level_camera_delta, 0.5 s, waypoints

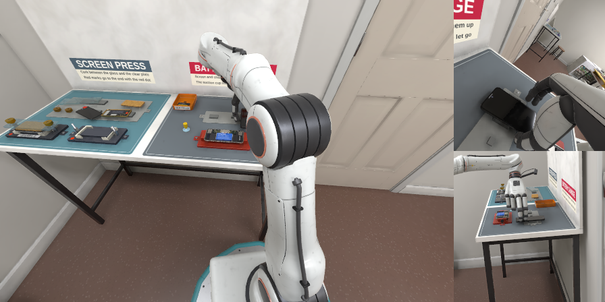R 95 416 609, 2 100 0, 100 -2 -9, 81, tips 21 15 177, 33 117 178, 9 118 178, -14 57 94, -31 55 84. Camera 454, 0 71 71, 100 0 0

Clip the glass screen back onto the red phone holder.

R501514500500500500496t500503500i500497500m500497500r500500500l500501499
